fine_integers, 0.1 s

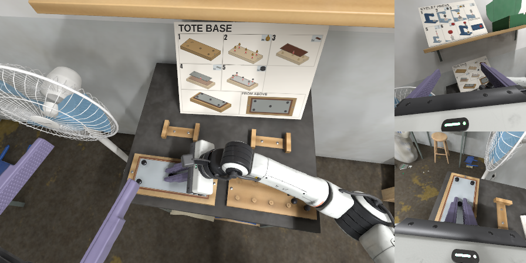R 552 86 54, 26 65 -71, 93 -37 0, 15. L 488 148 424, 75 -65 -7, -66 -75 -7, 128. Base. Camera 364 10 691, 42 -6 -90, -31 -95 -8
55183,8649,5422,-21292,-14463,-8717,1492,48802,14845,42356,18715,-7790,17941,12800,0,0,0

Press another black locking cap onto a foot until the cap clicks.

55183,8659,5679,-21361,-14504,-8628,9,48800,14824,42390,18718,-7794,17939,12800,-11,-8,-2
